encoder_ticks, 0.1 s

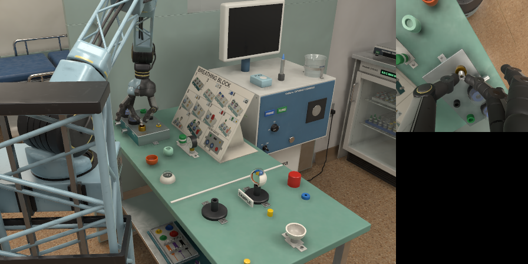R joints 29 49 25 95 -22 46 -74, 742 -121 106, -7 7 -100, 18 98 6, 9, tips 0 -18 175, 30 94 176, 0 15 178, -30 94 176. Torso joints 617. Base. Camera -779 -287 790, 89 -4 -45, -5 -100 0
2375,2605,2333,3126,1801,2570,1202,9,0,-18,175,30,94,176,0,15,178,-30,94,176,617,0,0,2048

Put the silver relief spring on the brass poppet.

2373,2613,2330,3125,1798,2564,1203,0,0,-10,172,30,94,176,0,2,173,-30,95,176,617,0,0,2048
